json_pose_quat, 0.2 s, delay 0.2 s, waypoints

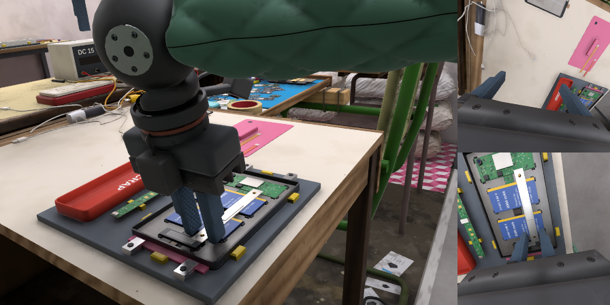R 523 41 30, 19 -3 -98, -11 -99 1, 23. L 777 399 235, 0 0 -100, 0 -100 0, 110. Camera 239 -161 253, 80 46 -37, 48 -88 -6
{"right": {"position": [0.523, 0.041, 0.030], "rotation": [0.008, 0.994, -0.054, 0.095], "gripper": 0.023}, "left": {"position": [0.777, 0.399, 0.235], "rotation": [0.001, 1.000, 0.000, -0.001], "gripper": 0.110}}

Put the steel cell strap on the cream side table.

{"right": {"position": [0.524, 0.042, 0.030], "rotation": [0.006, 0.994, -0.054, 0.094], "gripper": 0.000}, "left": {"position": [0.777, 0.400, 0.235], "rotation": [0.000, 1.000, 0.000, 0.000]}}
